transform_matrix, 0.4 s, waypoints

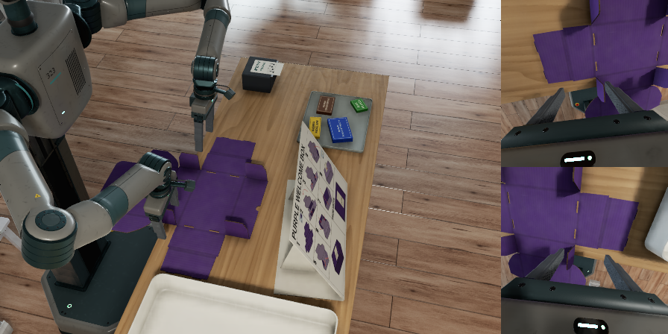R 453 -184 98, -7 14 -99, 0 -99 -14, 100. L 449 156 99, -7 -15 -99, 2 -99 15, 100. Base. Camera 984 -1036 1345, -21 65 -73, 96 26 -4
right matrix: 0.998 -0.004 -0.070 0.453 0.007 -0.990 0.143 -0.184 -0.070 -0.144 -0.987 0.098; gripper: 0.100
left matrix: 0.997 0.024 -0.070 0.449 0.014 -0.989 -0.148 0.156 -0.073 0.147 -0.986 0.099; gripper: 0.100
base: 0.000 0.000 0.000

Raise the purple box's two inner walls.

right matrix: 1.000 0.010 -0.002 0.526 0.010 -0.999 0.047 -0.243 -0.002 -0.047 -0.999 0.056
left matrix: 1.000 0.017 -0.002 0.518 0.017 -0.999 -0.047 0.220 -0.003 0.047 -0.999 0.056
